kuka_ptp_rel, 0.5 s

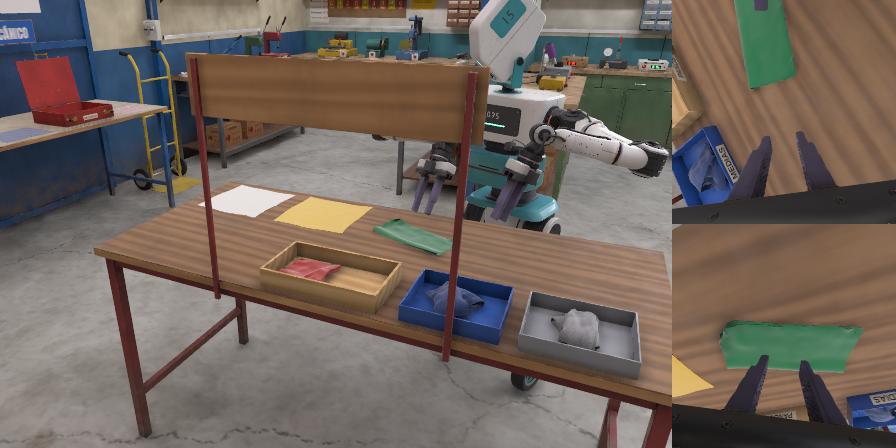R joints 78 23 -86 117 49 -91 -84, 476 -26 884, 52 7 -85, 4 99 11, 46. L joints 73 68 -64 122 81 -82 -42, 461 252 938, 34 -18 -92, -93 4 -36, 37. Torso joints 316. Base. Camera 1784 999 1523, -62 -68 -39, -74 67 0

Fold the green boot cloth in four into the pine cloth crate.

R: PTP_REL {A1 2.07, A2 -7.27, A3 -2.85, A4 -6.54, A5 -1.50, A6 -2.65, A7 -2.94}
R: GRIP(49.1)
L: PTP_REL {A1 1.49, A2 -2.64, A3 -0.37, A4 -1.76, A5 -1.07, A6 -4.27, A7 4.48}
